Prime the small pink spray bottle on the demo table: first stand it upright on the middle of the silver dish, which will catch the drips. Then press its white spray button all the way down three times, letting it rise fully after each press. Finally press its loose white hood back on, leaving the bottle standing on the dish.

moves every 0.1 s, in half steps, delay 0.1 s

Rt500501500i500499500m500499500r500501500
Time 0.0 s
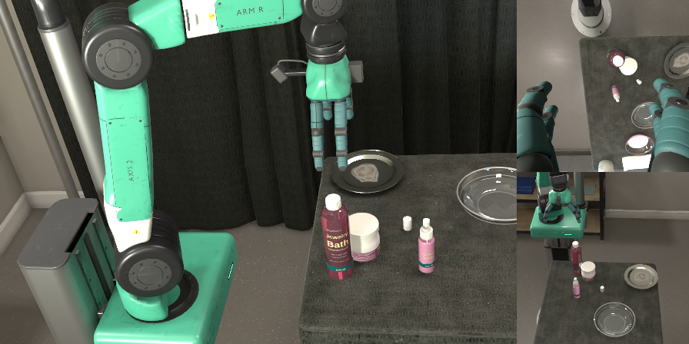C536 R507661489500600500518500598126t518426647i518574647m482574647r482426647e433601475

R504504501500506500500t500512500i500488500m500488500r500512500
R507510505501516498500
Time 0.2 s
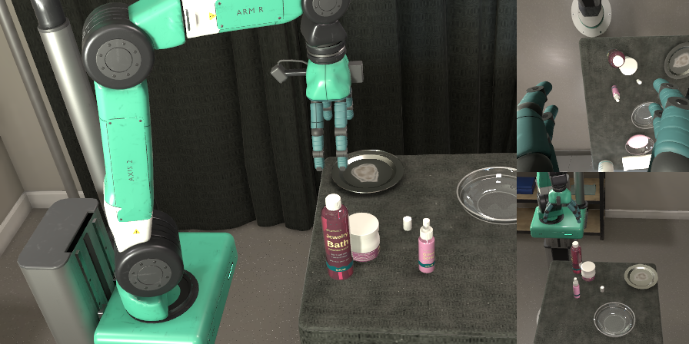C536 R507661489500600500519500598125t518429647i518571647m482571647r482429647e433601475

R514522507501530496500t500511499i500489499m500489499r500511499
R517530511502544494500t500507499i500490499m500490499r500510499
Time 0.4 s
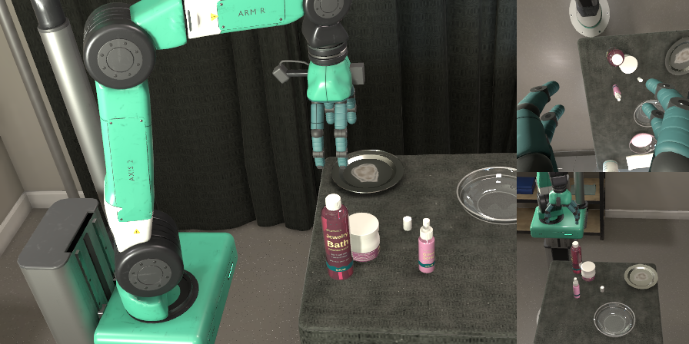C536 R508662490501600500524500597110t518437647i518563647m482563647r482437647e433601475

R523536513502552494500t500506500i500489500m500489500r500511500
R525536513502556494500t500505500i500488500m500488500r500512500
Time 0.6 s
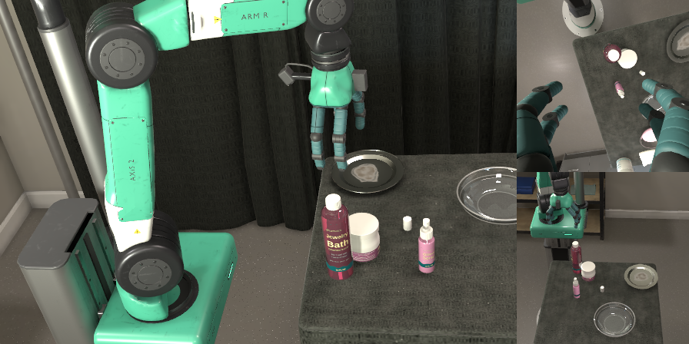C536 R510665491503600501540498592100t518441646i518557646m482557646r482443646e434601475

R526538512505556493500t500506500i500488500m500488500r500512500
R526536510505556493500t500507500i500488500m500488500r500512500
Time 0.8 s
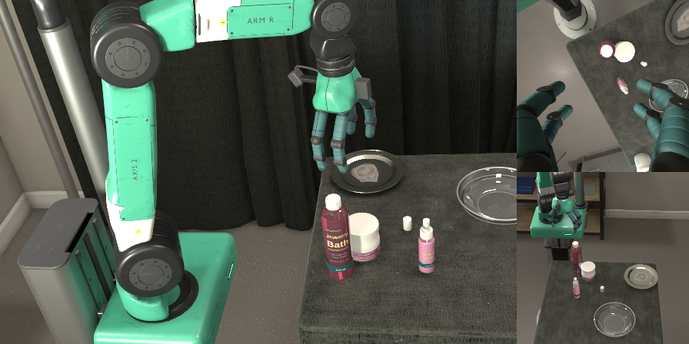C536 R512669492504600500557497582090t518445647i518550647m482550647r482450647e436601476

R526534510507556494500t500508500i500488500m500488500r500512500
R528536510507556494500t500509500i500488500m500488500r500512500
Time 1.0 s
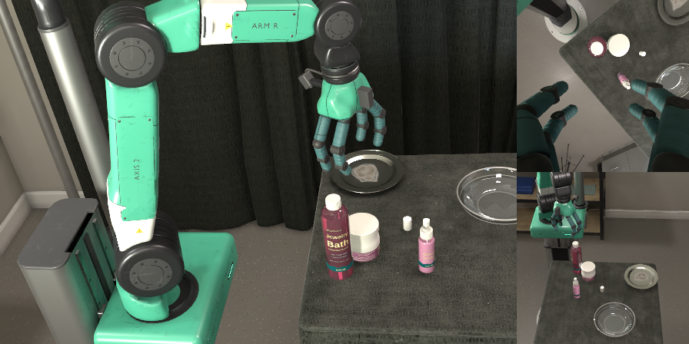C536 R515672493507600501571494570078t518449646i518543647m482543647r482457647e437602476

R528536510507556494500t500509500i500495500m500495500r500505500
R529536508507556494500t500509500i500495500m500495500r500505500
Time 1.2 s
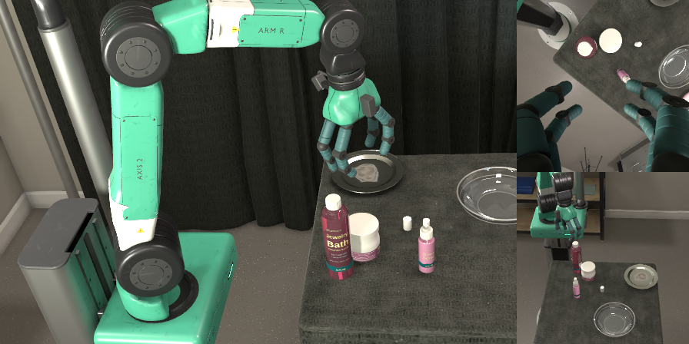C536 R518676494509600502583491555066t518455646i518536647m482536647r482464647e439602477

R529534508508556495500t500511500
R530536507508556495500t500504500i500492499m500492499r500508499
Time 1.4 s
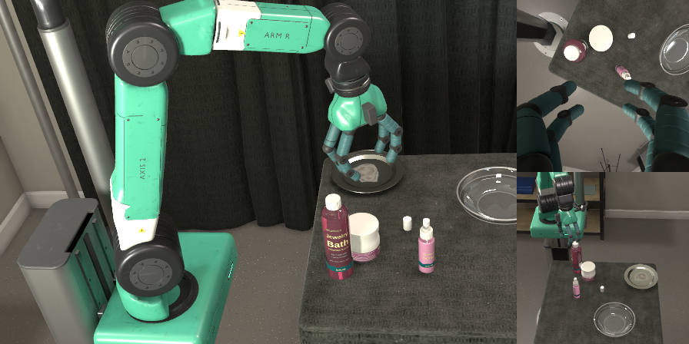C536 R522680495512599502594488533056t518462647i518534647m482534647r482466647e442603477

R530536507510558495500t500512498i500478495m500478495r500522495
R528534506510556495500t500504499i500494499m500494499r500506499
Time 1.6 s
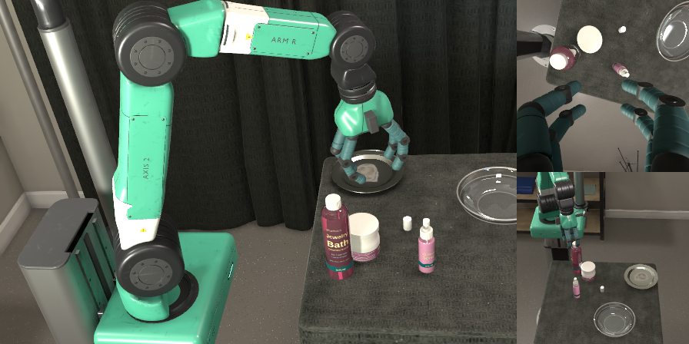C536 R525684496514599503598486513046t518466646i518527646m482527646r482473646e445603478

R530534505510558495500t500501500i500506501m500506501r500494501
R529534502510558495500t500497501
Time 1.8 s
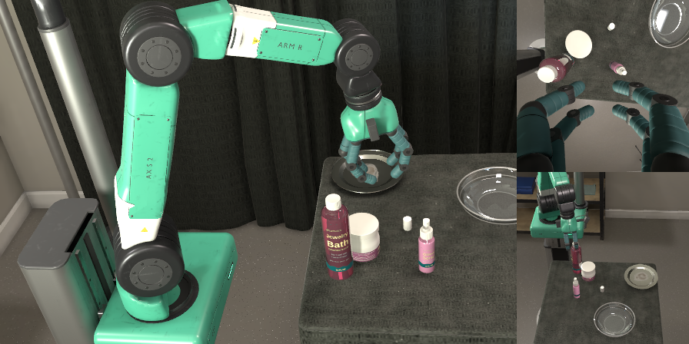C536 R527687496515599504599485498036t518470645i518522644m482522644r482478644e446604478

R529534502512558496500
R529534502513556494500
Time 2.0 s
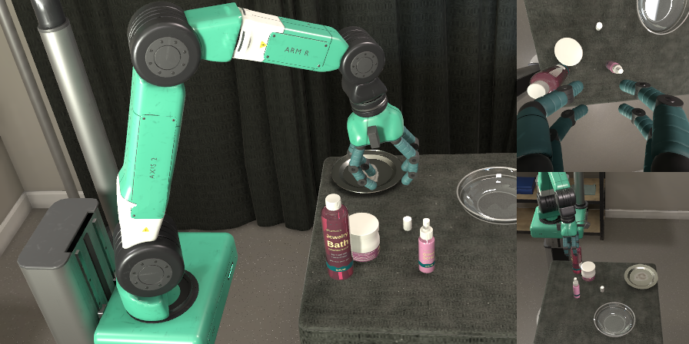C536 R530690497518598504596484478048t518467646i518531646m482531646r482469646e448605479

R530534500513556494500
R528534500512558496500
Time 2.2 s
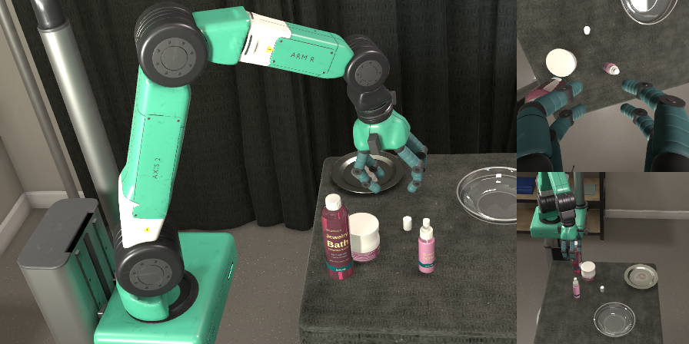C536 R534694497521598505587483454050t518467646i518533646m482533646r482467646e452606479

R528534500514558497500
R526534499514558497500
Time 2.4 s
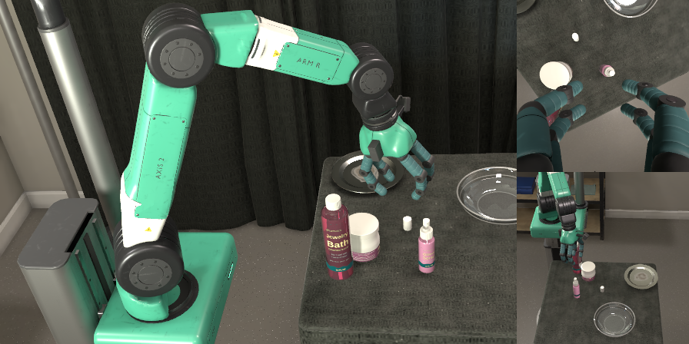C536 R536697497522597504579485441050t518467646i518533646m482533646r482467646e453606480

R527534497517558495500
R527534497517556495500
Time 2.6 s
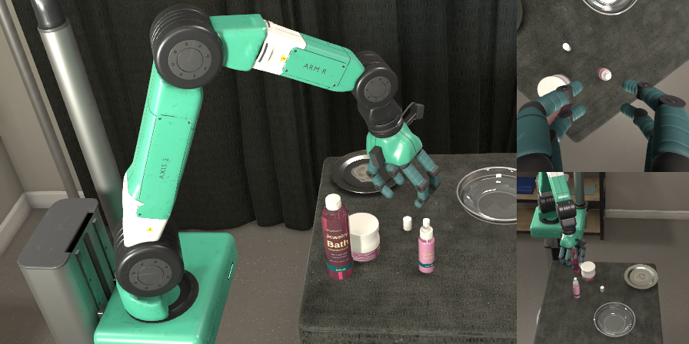C536 R539701497525597505562488423050t518467646i518533646m482533646r482467646e457608480

R527534495517558495500
R525534496516556497500
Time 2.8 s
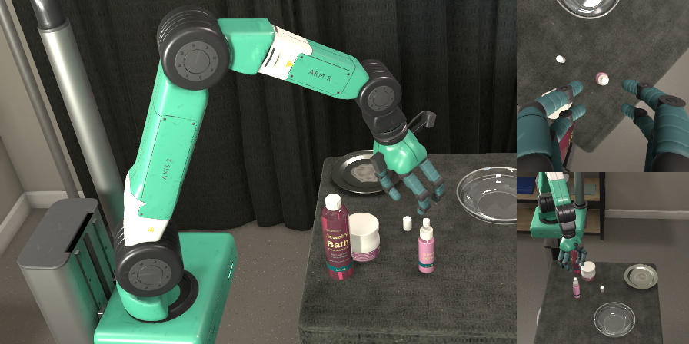C536 R541704496526596506550491414050t518467646i518533646m482533646r482467646e458608480

R520530497516550497500
R514524497511540498500
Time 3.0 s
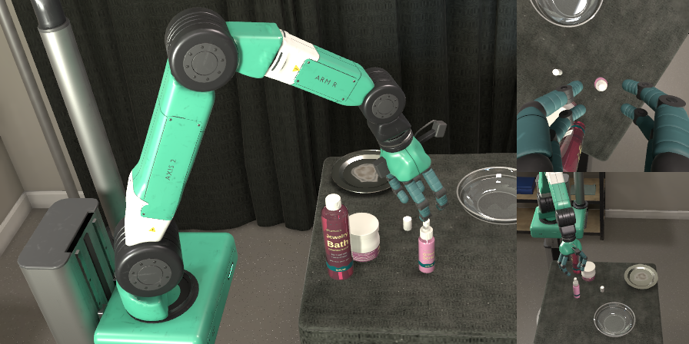C536 R544707496528596505532496405050t518467646i518533646m482533646r482467646e461609480

R510514497507524498500
hold
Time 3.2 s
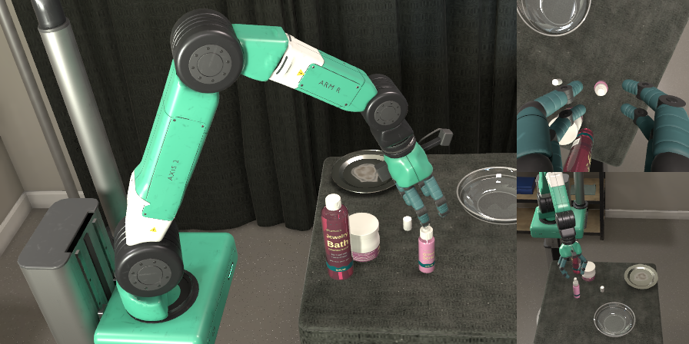C536 R545709495530595505520499402050t518467646i518533646m482533646r482467646e463610480

hold
hold
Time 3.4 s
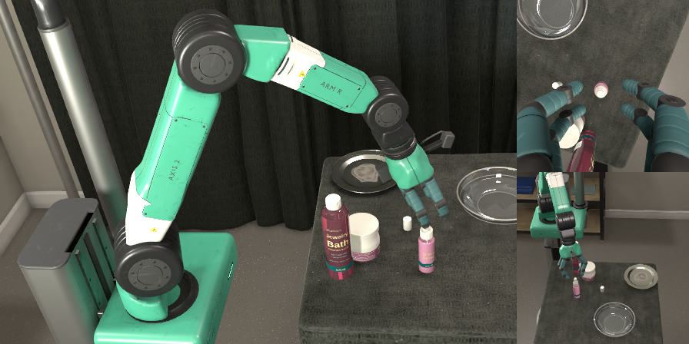C536 R546710496530595506518500402050t518467646i518533646m482533646r482467646e463611480

R504512501
R509526505
R516552508
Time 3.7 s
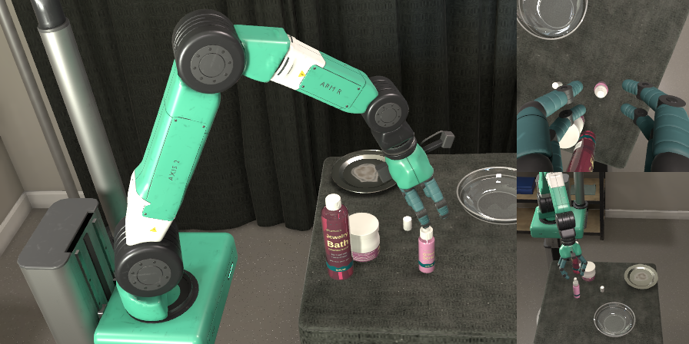C536 R546711496530595505518500402050t518467646i518533646m482533646r482467646e465611481

R520568509
R514576507
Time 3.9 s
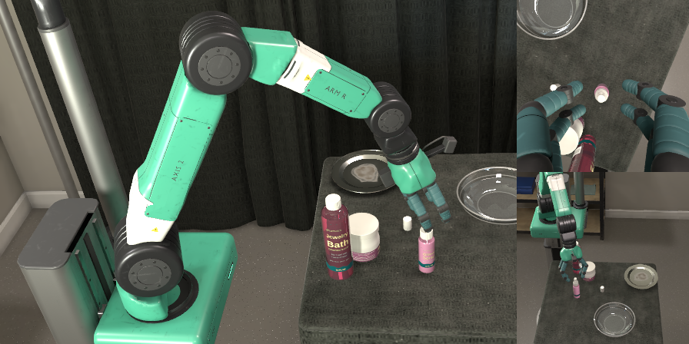C536 R548716497530595505518500402050t518467646i518533646m482533646r482467646e470614482

R507568505501498498500
R502550501
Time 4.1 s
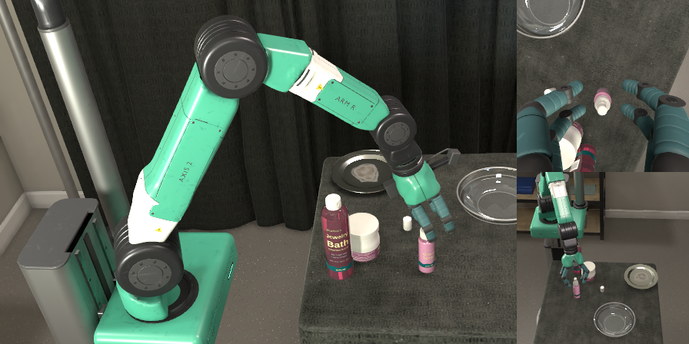C536 R549724497530595505518500402050t518467646i518533646m482533646r482467646e474617483

R500534500
R500516500
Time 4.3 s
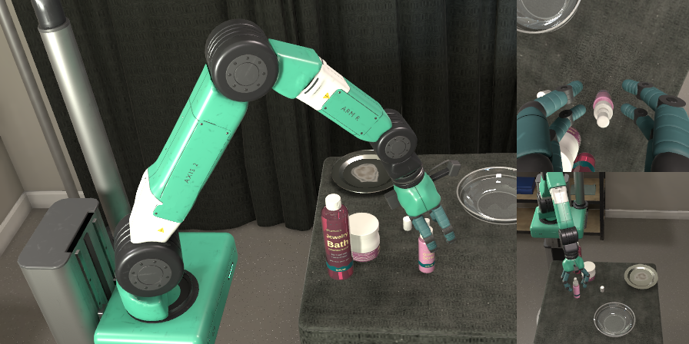C536 R549728497530595506519500402050t518467646i518533646m482533646r482467646e475618483

hold
hold
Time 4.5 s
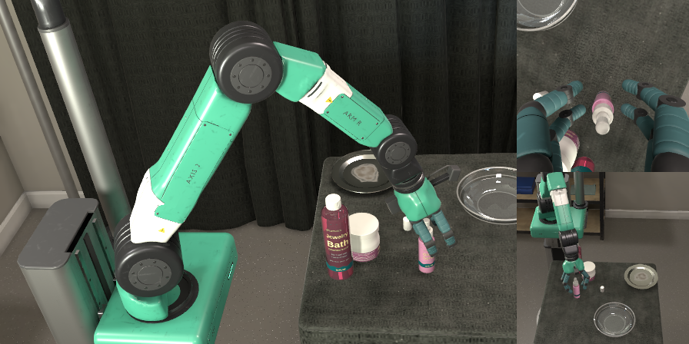C536 R549730497530595506519500402050t518467646i518533646m482533646r482467646e476618483

hold
hold
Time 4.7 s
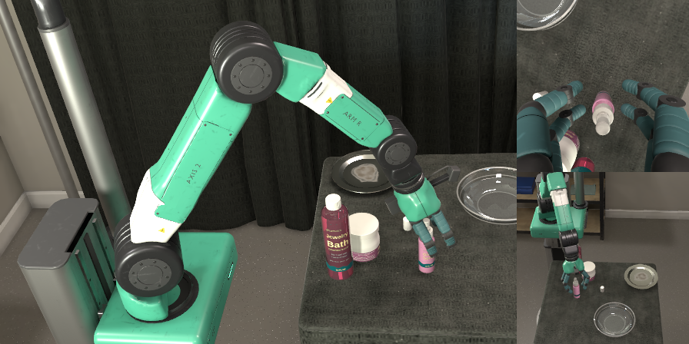C536 R549730497531595506519500402050t518467646i518533646m482533646r482467646e476618483

Rm500492501r500508501
Rm500491501r500509501
Rm500491501r500509501
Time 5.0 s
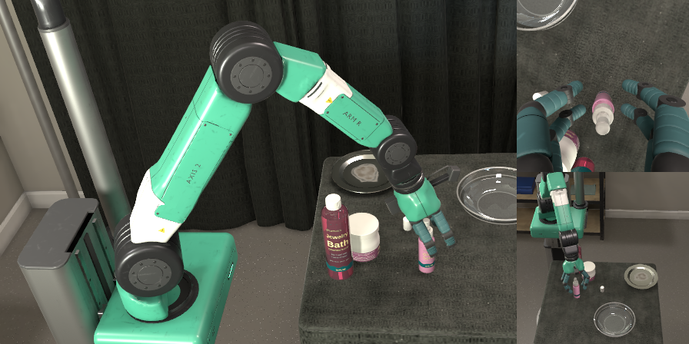C536 R549730497531595506519500402050t518467646i518533646m482530647r482470647e476618483

Rm500489500r500511500
Rm500489499r500511499
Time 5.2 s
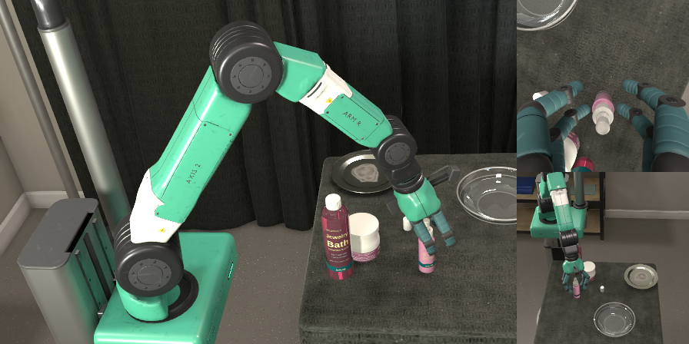C536 R549730497531595506519500402050t518467646i518533646m482525647r482475647e476618483

Rm500488498r500512498
Rm500487497r500513497
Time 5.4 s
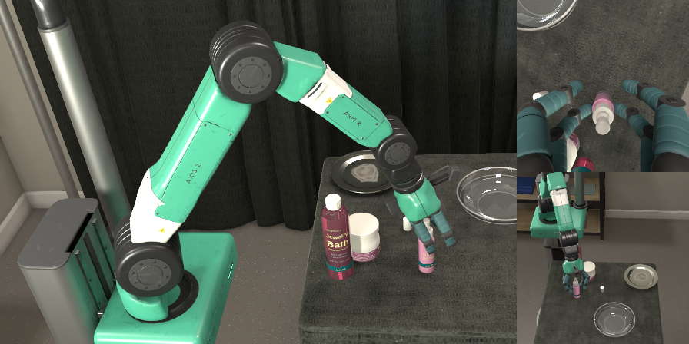C536 R549730497531595506519500402050t518467646i518533646m482522648r482478648e476618483

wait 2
R500488500
R499474502
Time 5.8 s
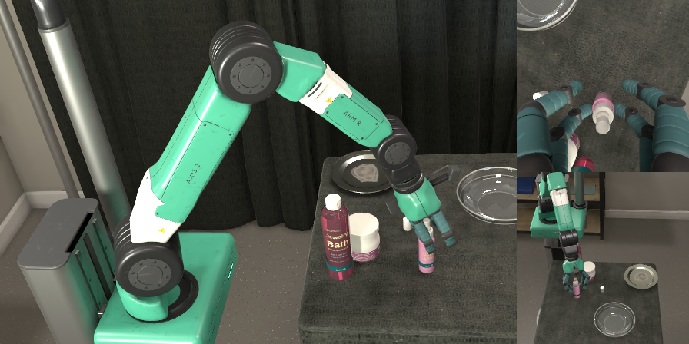C536 R549730497530595506519500402050t518467646i518533646m482521648r482479648e476618483

R498454510500498500500
R495444524500494500500
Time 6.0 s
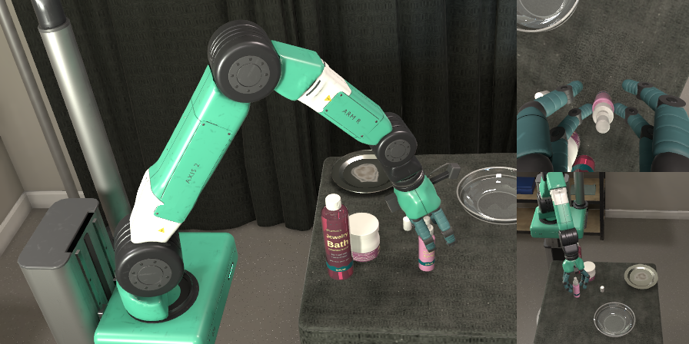C536 R549728497530595506519500402050t518467646i518533646m482521648r482479648e475617483

R488446555500488500500
R481460587500482500500
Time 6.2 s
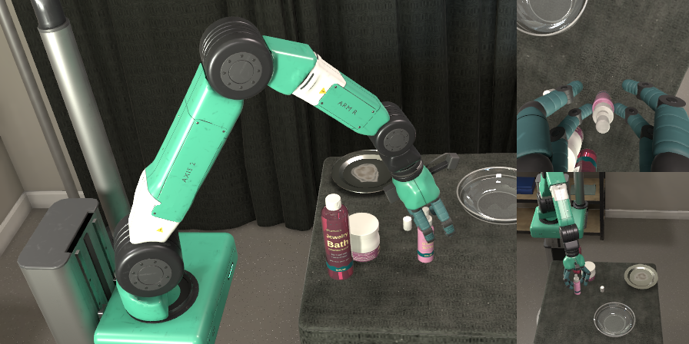C536 R549722499530595506521500402050t518467646i518533646m482521648r482479648e472616483

R475478610500476500500
R474490618500474500500
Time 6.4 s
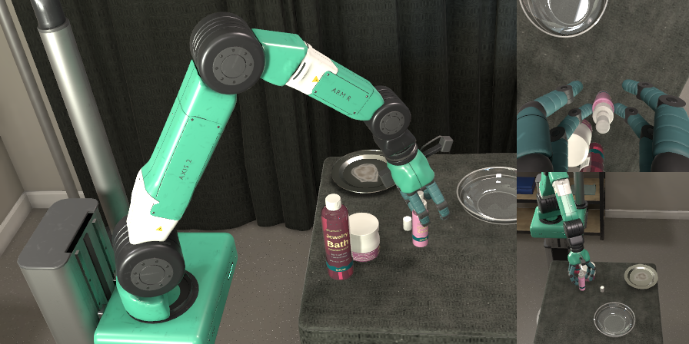C536 R547718507530595508526500403050t518467646i518533646m482521648r482479648e469614486

R474498616500474500500
R474500616500474500500
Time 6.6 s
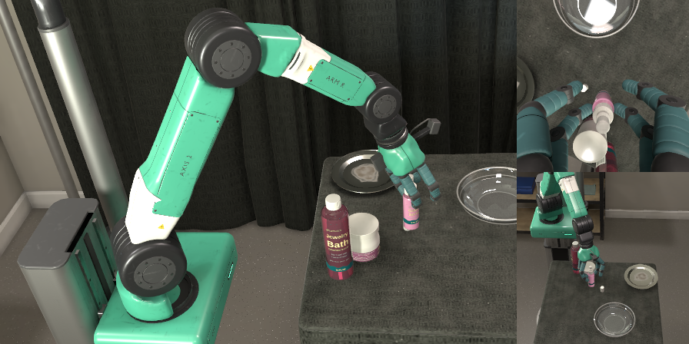C536 R544717519529595510535500406050t518467646i518533646m482521648r482479648e468614490

R474500618502474501500
R473498620502474501500
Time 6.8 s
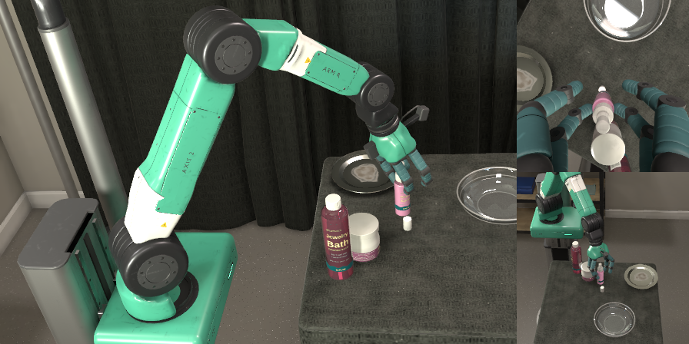C536 R541717533528595513545499411050t518467646i518533646m482521648r482479648e467616498

R473498616502476501500
R473498616500476500500
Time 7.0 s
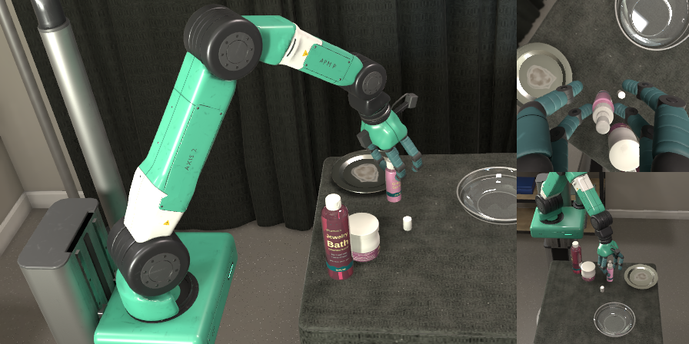C536 R539717542527595515551500414050t518467646i518533646m482521648r482479648e467617500

R473498616500478500500
R473500616500478500500
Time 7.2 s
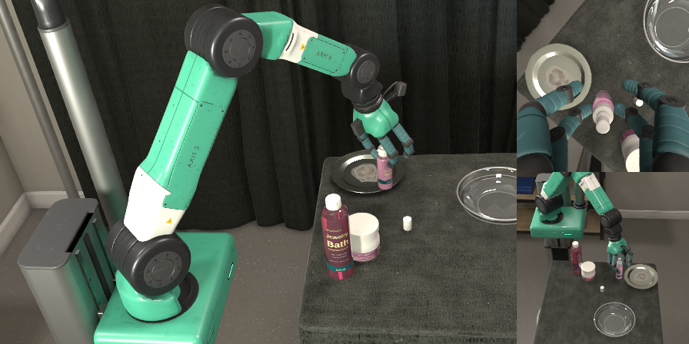C536 R536716557525595518559499419050t518467646i518533646m482521648r482479648e467620508

R475508608502480501500
R479518597502482501500
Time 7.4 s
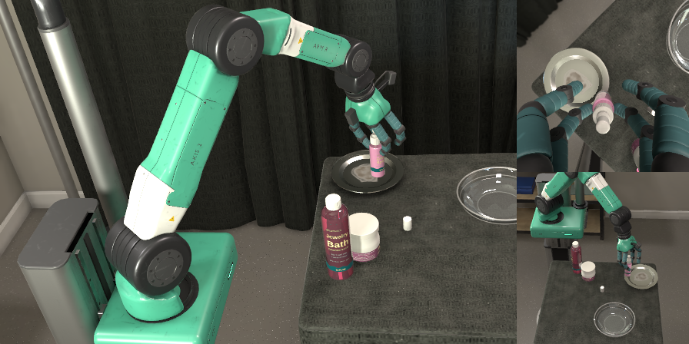C536 R533716569524595519565499424050t518467646i518533646m482521648r482479648e467623514

R485532569502488501500
R489542541
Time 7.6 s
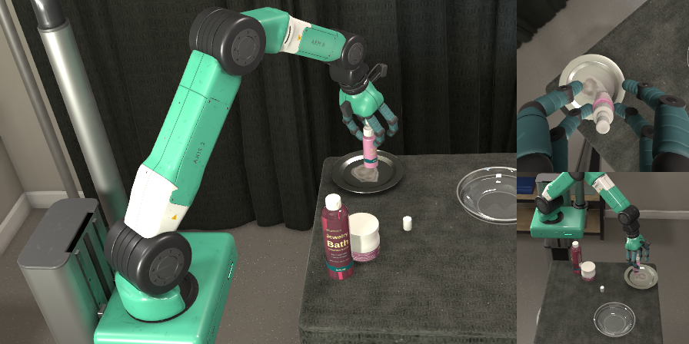C536 R531718576523595521568500427050t518467646i518533646m482521648r482479648e468625517

R494540517500498500500
R498528506
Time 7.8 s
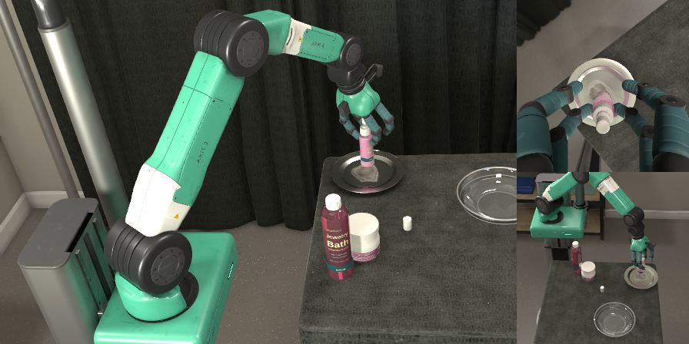C536 R530723581522595521570500429050t518467646i518533646m482521648r482479648e469628521

R499516502
hold
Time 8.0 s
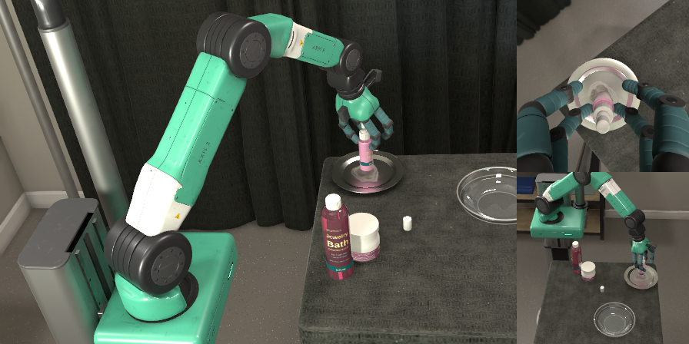C536 R530726582522595521570500429050t518467646i518533646m482521648r482479648e470629522

hold
R501498498
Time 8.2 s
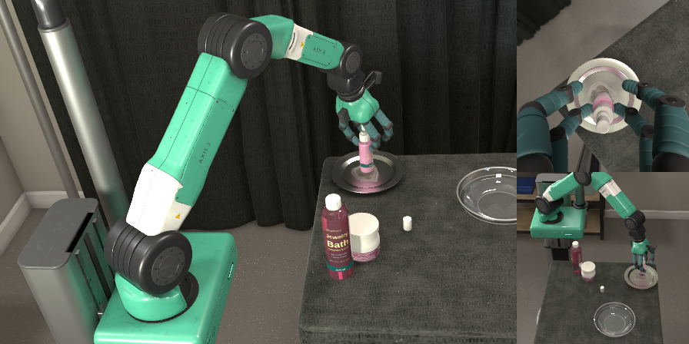C536 R530726582522595521570500429050t518467646i518533646m482521648r482479648e470629522

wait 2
R500500500
R500502500
R500506500
